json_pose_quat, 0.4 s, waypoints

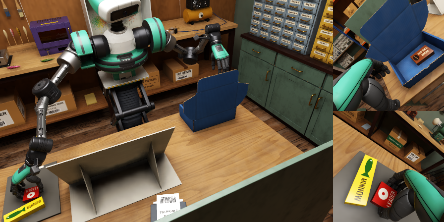R 588 -568 824, 6 1 -100, -9 -100 -1, 52, tips 16 13 125, 21 79 125, 4 80 125, -13 79 122, -27 76 109. L 382 423 1001, 0 0 -100, -99 14 0, 68, tips 15 -5 124, 21 -88 126, 4 -88 125, -13 -89 122, -26 -87 110. Base. Camera 1340 -282 1584, -75 31 -58, 42 91 -6
{"right": {"position": [0.588, -0.568, 0.824], "rotation": [0.004, -0.998, 0.047, -0.029], "gripper": 0.052, "thumb": [0.016, 0.013, 0.125], "index": [0.021, 0.079, 0.125], "middle": [0.004, 0.080, 0.125], "ring": [-0.013, 0.079, 0.122], "little": [-0.027, 0.076, 0.109]}, "left": {"position": [0.382, 0.423, 1.001], "rotation": [0.002, -0.655, 0.756, 0.001], "gripper": 0.068, "thumb": [0.015, -0.005, 0.124], "index": [0.021, -0.088, 0.126], "middle": [0.004, -0.088, 0.125], "ring": [-0.013, -0.089, 0.122], "little": [-0.026, -0.087, 0.110]}, "base": [0.000, 0.000, 0.000]}

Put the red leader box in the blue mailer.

{"right": {"position": [0.588, -0.569, 0.829], "gripper": 0.036, "thumb": [0.016, 0.028, 0.123], "index": [0.021, 0.069, 0.124], "middle": [0.004, 0.075, 0.124], "ring": [-0.012, 0.075, 0.121], "little": [-0.027, 0.075, 0.109]}, "left": {"position": [0.383, 0.423, 1.001], "little": [-0.027, -0.091, 0.108]}}
